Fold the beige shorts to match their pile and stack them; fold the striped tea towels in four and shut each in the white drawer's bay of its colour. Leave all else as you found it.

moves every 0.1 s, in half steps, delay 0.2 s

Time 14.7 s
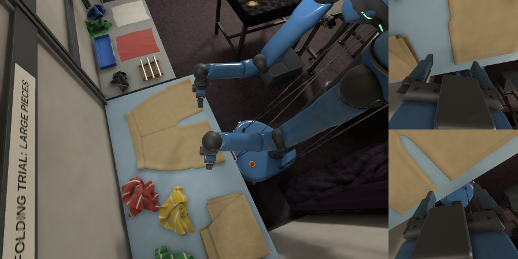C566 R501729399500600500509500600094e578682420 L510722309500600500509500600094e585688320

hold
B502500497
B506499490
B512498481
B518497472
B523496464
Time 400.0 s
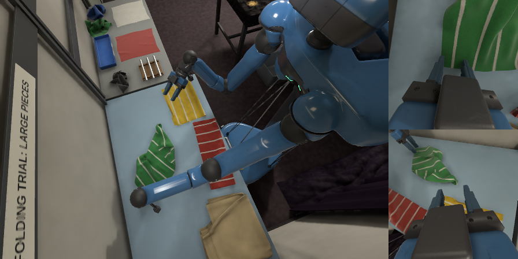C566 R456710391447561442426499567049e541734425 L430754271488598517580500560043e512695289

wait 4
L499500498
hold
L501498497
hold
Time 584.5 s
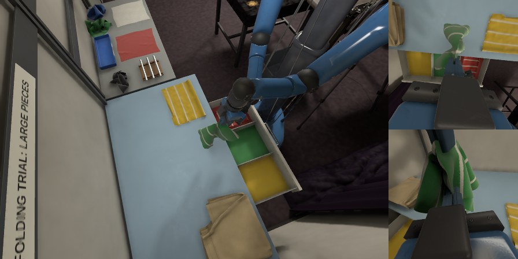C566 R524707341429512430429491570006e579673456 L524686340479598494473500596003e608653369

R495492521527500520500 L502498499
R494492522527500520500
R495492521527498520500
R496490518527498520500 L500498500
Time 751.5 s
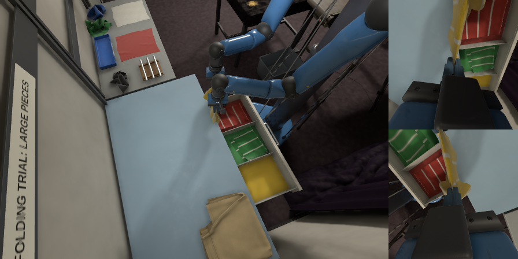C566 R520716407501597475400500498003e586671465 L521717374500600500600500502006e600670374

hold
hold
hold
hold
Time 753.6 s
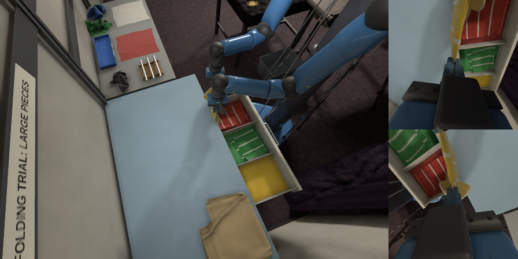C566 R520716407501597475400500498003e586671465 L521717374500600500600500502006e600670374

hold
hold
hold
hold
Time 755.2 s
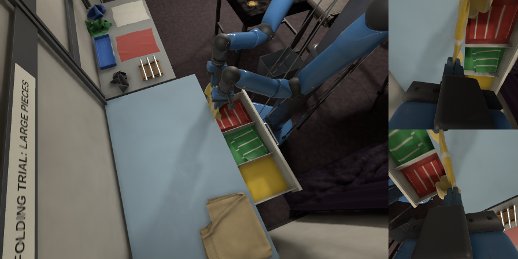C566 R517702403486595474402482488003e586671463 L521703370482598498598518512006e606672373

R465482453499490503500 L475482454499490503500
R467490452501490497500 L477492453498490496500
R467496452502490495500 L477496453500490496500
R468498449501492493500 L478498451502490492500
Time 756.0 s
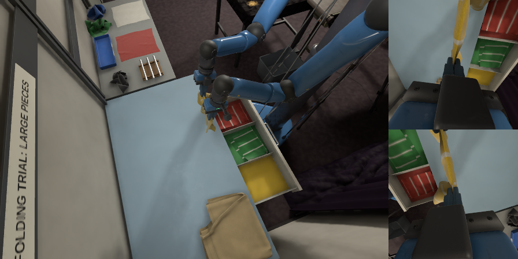C566 R502695382492596472405484474003e567659447 L511696350485599496595516526006e593667367

R474508460502496487500 L481508460504496486500
R478510468503496489500 L485510467503496489500
R482508476502496492500 L487508475502496492500
R490504482502498495500 L491506484502496495500
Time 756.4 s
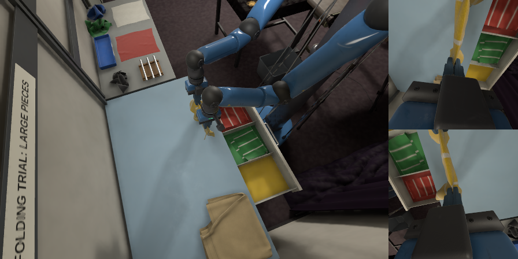C566 R496696371503597475405495469003e556645437 L506697340495600498595505531006e583661361

R494502489 L495502491501498497500
R497500495500500500500 L500500496
L499498498500500500500
hold
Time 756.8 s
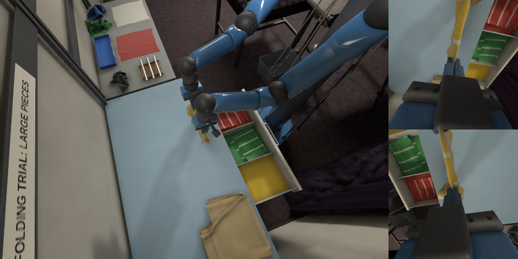C566 R493698367508597477406500467003e550635431 L504699336500600500594500533006e579658359

R501500502
hold
hold
hold
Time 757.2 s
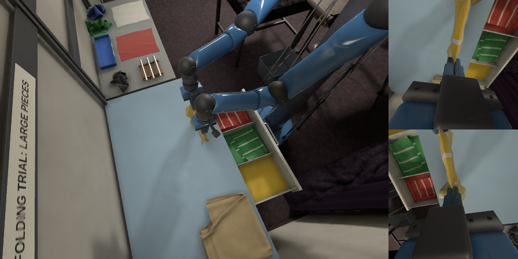C566 R493698367508597477406500467003e549634431 L504699336500600500594500533006e579657358

hold
hold
hold
hold
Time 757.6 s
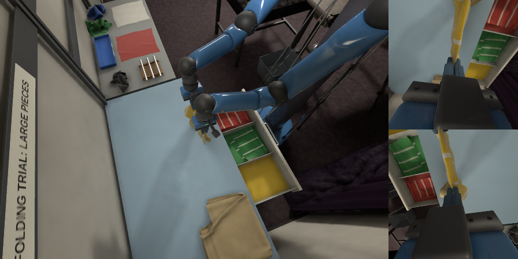C566 R493698367508597477406500467003e549634431 L504699336500600500594500533006e579657358

hold
hold
hold
hold
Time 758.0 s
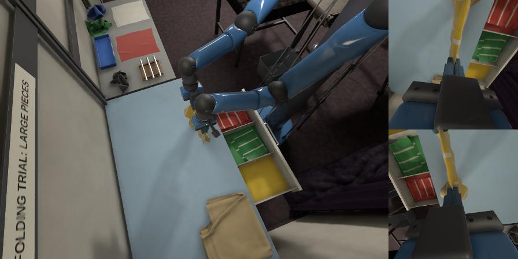C566 R493698367508597477406500467003e549634431 L503699336499600499594501533006e579657359

hold
hold
hold
hold
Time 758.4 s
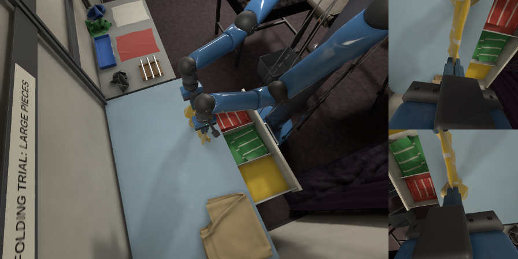C566 R493698367508597477406500467003e549634431 L504699336500600500594500533006e579657358

hold
hold
hold
hold
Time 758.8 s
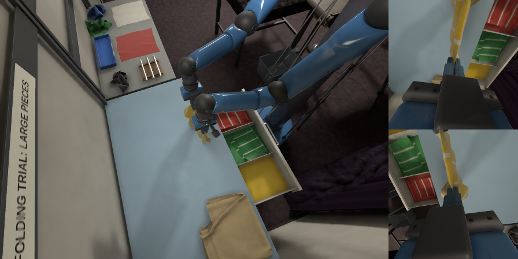C566 R493698367508597477406500467003e549634431 L504699336500600500594500533006e579657358

hold
hold
hold
hold
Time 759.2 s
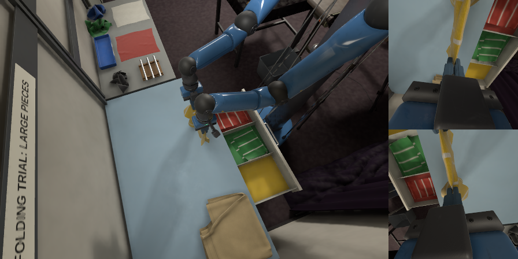C566 R493698367508597477406500467003e549634431 L504699336500600500594500533006e579657358

hold
hold
hold
L503500501
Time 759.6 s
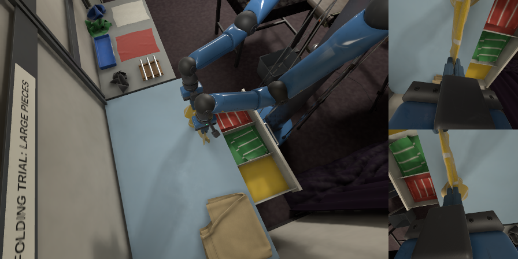C566 R493698367508597477406500467003e549634431 L504699336500600500594500533006e579657358

hold
hold
hold
hold
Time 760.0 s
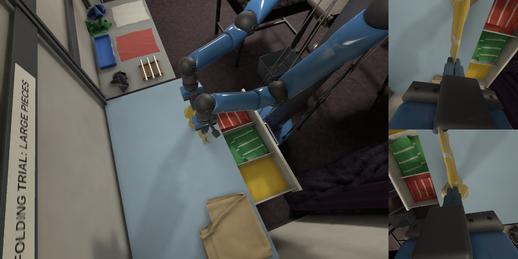C566 R493698367508597477406500467003e549634431 L504699336500600500594500533006e579657359

hold
hold
hold
L500498500500500500500
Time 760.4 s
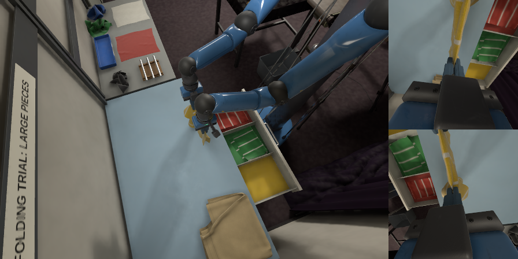C566 R493698367508597477406500467003e549634431 L504699336500600500594500533006e579657359

hold
hold
R499500507 L500500504
R500498513500502500500 L498500513500502500500
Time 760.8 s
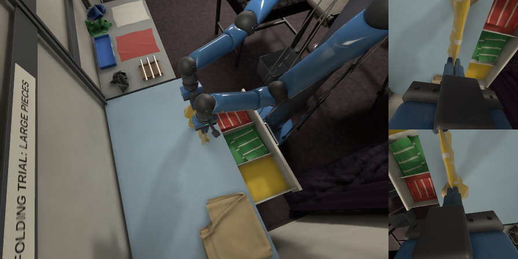C566 R493698367508597477406500467003e549634431 L504699336500600500594500533006e578657358

R502498524500504500500 L496498522501506502500
R503496535499508503500 L494496531499508503500
R504498546499510503500 L493496542499510503500
R504496554499512503500 L493494549497512504500
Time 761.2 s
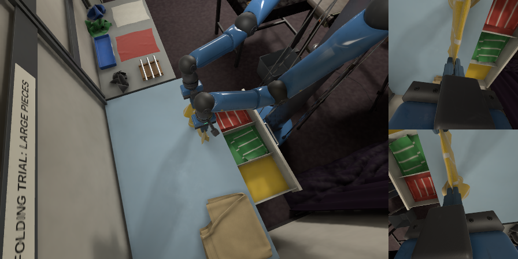C566 R493697370508597477405500469003e551638433 L503699338500600500595500531006e579657359

R506496561499514503500 L490494558498512505500
R505498563499514503500 L490496562500514504500
R504496566500514504500 L490496562499516503500
R507496567500514504500 L489496563499514503500
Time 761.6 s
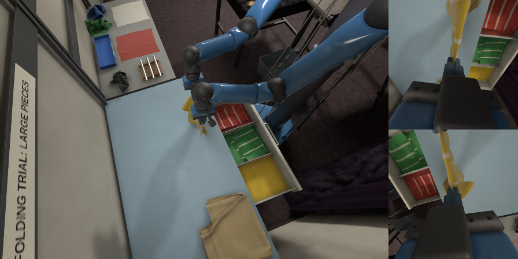C566 R494697383502597475402497479003e558651445 L501698351497600499598504522006e579659366

R507496567499514503500 L488496566500514504500
R504496566499514503500 L488496566500516504500
R505498568502516504500 L488496566500516504500
R507498567502516504500 L488496566501516506500
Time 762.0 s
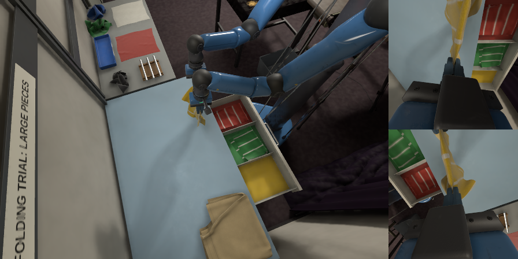C566 R494696396497597474401494489003e562658452 L498697363494600499599506512006e579659370

R506496565500514504500 L488496566500516504500
R506496565500514504500 L490496565502514504500
R505498563502516504500 L490496565502514504500
R505498559502514504500 L490496562500514504500
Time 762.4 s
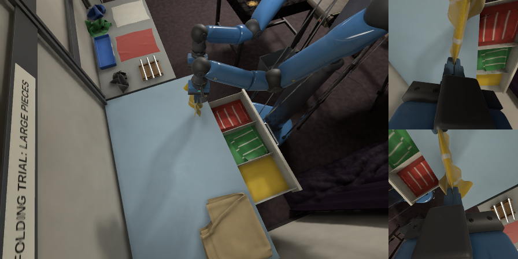C566 R495695413490596475400490502003e570665461 L495696380491600500600509498006e578658377

R504496554501512502500 L489496556500512504500
R504498550501512502500 L488496550500512504500
R503498539499510503500 L492498541502510504500
R503498530501508502500 L495498532501508502500
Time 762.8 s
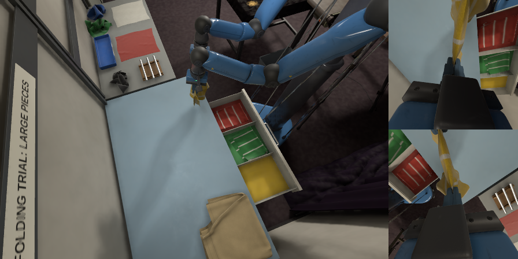C566 R496695424486596477401488511003e573667466 L493696392488599501599512489006e577657381

R502498521501506502500 L496498522
R502500512 L498498513501502502500
R501500506 L498498505
L501500502
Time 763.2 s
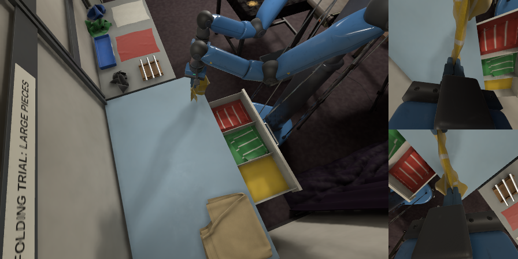C566 R496694432483596478402487517003e576669469 L491695399487599502598513483006e576656384

hold
hold
hold
R502502499 L500502500
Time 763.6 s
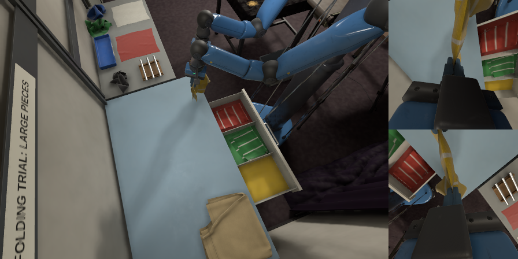C566 R497694432483596478402487518003e577669469 L491695400486599502597514483006e576656384

R500512500e500514500 L500512500e498512501
R500528500e500530500 L500528500e498530501
R500540500e500540500 L500540500e500540500
R500550500e503542501 L500548500e502542499
